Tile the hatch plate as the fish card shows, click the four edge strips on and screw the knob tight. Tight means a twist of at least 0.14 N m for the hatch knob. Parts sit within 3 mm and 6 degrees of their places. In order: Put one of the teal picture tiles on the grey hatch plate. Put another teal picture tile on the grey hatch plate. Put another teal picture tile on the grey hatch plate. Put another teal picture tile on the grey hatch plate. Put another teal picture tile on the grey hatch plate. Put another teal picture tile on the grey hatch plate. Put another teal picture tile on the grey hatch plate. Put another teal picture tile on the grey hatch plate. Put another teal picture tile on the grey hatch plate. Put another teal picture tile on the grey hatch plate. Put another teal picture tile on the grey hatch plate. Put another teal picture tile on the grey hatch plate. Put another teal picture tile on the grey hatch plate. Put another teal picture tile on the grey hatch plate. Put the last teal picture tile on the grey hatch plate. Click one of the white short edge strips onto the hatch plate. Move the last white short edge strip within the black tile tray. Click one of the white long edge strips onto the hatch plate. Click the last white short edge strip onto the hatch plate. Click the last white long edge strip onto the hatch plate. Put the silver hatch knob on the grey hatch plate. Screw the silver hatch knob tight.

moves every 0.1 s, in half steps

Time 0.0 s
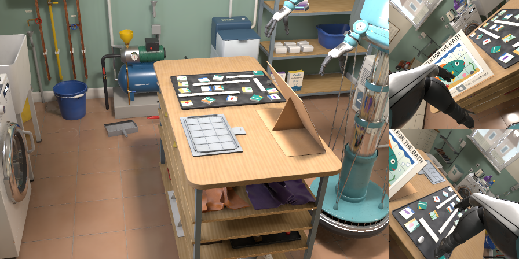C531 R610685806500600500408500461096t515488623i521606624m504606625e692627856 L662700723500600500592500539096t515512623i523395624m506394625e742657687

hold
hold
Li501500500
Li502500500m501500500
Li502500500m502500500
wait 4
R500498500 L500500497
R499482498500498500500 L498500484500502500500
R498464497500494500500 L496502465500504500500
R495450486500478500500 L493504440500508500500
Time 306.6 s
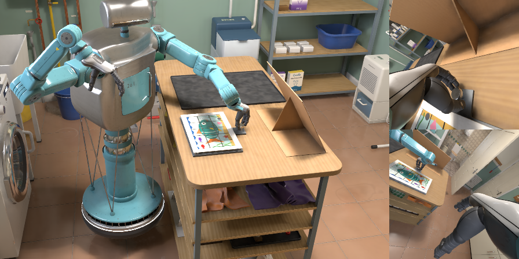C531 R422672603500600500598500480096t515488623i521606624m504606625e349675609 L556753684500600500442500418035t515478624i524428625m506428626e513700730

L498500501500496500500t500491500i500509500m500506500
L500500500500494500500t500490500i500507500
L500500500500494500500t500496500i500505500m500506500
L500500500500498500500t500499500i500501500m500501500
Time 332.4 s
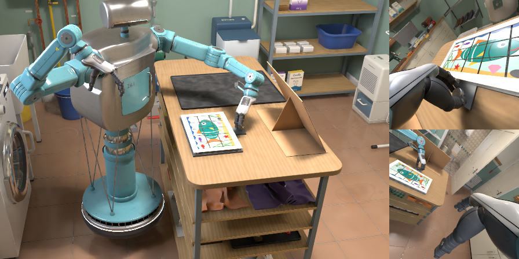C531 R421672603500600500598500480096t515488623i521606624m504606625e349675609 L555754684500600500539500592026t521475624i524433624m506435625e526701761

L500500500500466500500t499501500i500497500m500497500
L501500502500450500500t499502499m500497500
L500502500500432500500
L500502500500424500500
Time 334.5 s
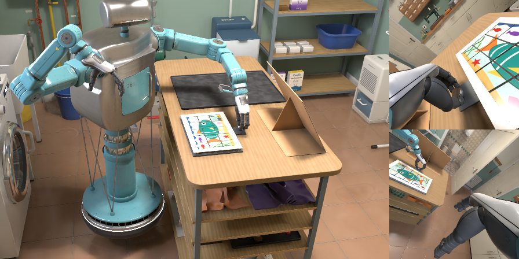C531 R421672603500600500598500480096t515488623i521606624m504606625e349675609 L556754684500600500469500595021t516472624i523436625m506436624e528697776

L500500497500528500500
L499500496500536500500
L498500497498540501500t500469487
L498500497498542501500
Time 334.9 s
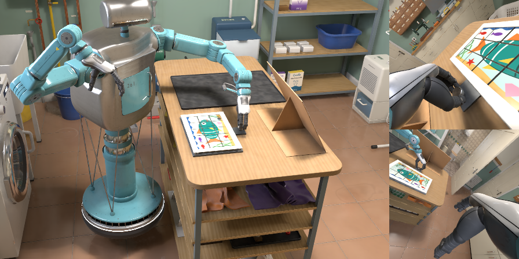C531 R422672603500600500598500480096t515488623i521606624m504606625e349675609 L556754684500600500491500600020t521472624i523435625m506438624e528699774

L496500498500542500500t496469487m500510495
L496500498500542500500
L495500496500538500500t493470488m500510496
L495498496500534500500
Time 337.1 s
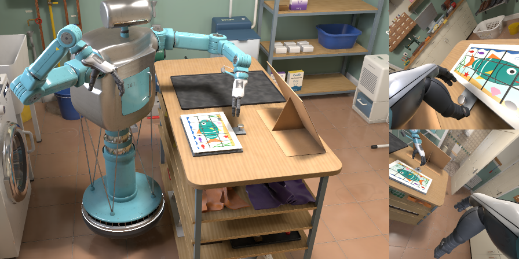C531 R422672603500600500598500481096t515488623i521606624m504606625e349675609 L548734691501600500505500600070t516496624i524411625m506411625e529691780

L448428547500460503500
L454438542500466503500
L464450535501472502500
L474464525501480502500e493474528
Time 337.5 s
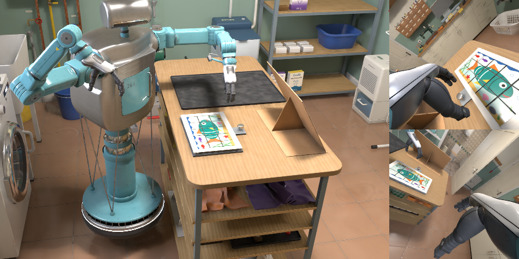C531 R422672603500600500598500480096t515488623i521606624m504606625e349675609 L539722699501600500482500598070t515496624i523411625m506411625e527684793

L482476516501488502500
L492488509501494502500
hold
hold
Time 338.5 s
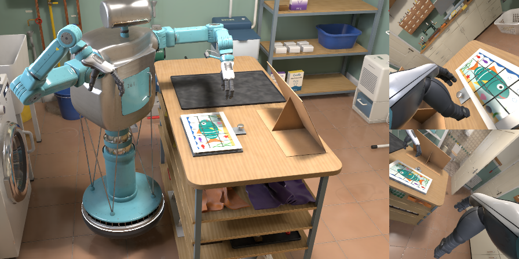C531 R422672603500600500598500480096t515488623i521606624m504606625e349675609 L537720700500600500478500597070t515496624i523411625m506411625e527682795

done
